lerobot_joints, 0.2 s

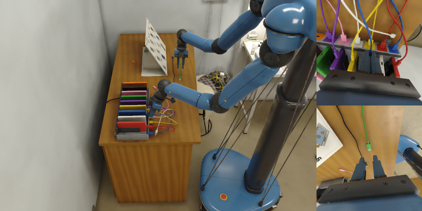R joints 40 26 61 11 -98 -134, 467 -482 850, -2 26 -97, -100 -8 0, 23. L joints -27 20 68 -13 -72 39, 583 15 843, 34 6 -94, -18 98 0, 6. Torso joints 762. Base. Camera 342 1067 1915, 13 -72 -68, -99 -17 -1
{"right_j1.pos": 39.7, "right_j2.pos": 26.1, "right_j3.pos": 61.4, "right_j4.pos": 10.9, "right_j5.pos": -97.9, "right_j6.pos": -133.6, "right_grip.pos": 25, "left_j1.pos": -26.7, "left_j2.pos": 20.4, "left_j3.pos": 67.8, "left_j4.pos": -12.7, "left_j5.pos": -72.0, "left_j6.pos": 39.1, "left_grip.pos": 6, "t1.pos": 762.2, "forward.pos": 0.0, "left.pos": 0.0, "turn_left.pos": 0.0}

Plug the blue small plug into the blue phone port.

{"right_j1.pos": 39.7, "right_j2.pos": 26.0, "right_j3.pos": 61.5, "right_j4.pos": 10.9, "right_j5.pos": -98.0, "right_j6.pos": -133.6, "right_grip.pos": 25, "left_j1.pos": -26.7, "left_j2.pos": 20.3, "left_j3.pos": 67.9, "left_j4.pos": -12.7, "left_j5.pos": -72.0, "left_j6.pos": 39.1, "left_grip.pos": 22, "t1.pos": 762.2, "forward.pos": 0.2, "left.pos": 0.0, "turn_left.pos": 0.0}
